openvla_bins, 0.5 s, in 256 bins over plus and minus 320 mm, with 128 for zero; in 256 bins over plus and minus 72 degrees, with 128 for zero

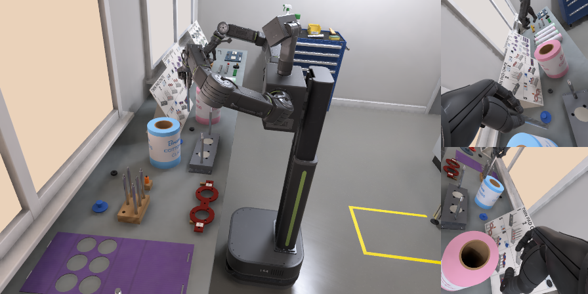R -66 -486 1838, -6 83 55, -78 30 -54, 20, tips 14 16 91, 14 61 91, 5 36 62, -9 33 56, -18 33 50. L -146 -284 1453, -5 84 54, 42 51 -75, 4, tips 13 -29 105, 20 -42 104, 6 -47 106, -9 -36 47, -19 -35 42. Base. Camera 1735, 5 -84 -55

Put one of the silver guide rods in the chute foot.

128 128 128 128 128 128 65 128 128 128 128 128 128 128 128 128 128 128 128 128 128 128 147 148 162 130 102 111 0 129 128 128 128 128 128 128 128 128 128 128 128 128 128 128 128 128 128
